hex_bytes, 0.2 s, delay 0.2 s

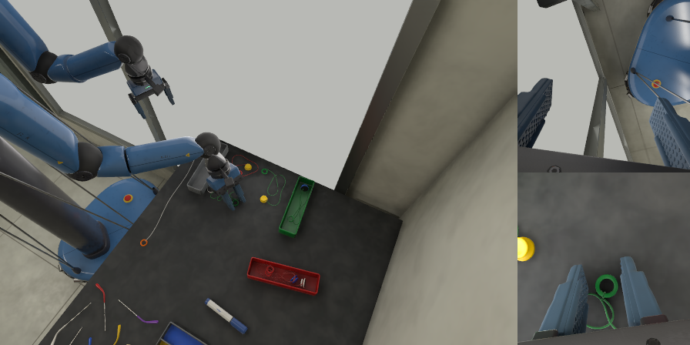R -79 932 452, 33 87 -38, -77 0 -64, 33. L -347 801 742, 7 100 -2, -84 5 -55, 94. Camera 1750, -1 86 52, 100 1 0

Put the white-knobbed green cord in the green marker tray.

800800800800800800DDE800800800800800800000
